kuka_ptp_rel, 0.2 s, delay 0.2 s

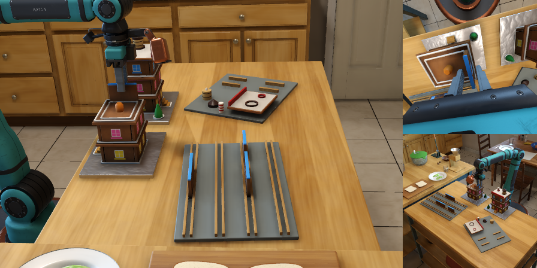R joints -4 -20 108 0 92 -9, 447 28 1051, 0 0 -100, -23 97 0, 29. Base. Camera 1120 -1228 1597, -30 84 -45, 95 31 -5

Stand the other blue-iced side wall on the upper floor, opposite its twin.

PTP_REL {A1 0.29, A2 4.12, A3 -3.22, A4 -0.04, A5 -1.18, A6 10.08}
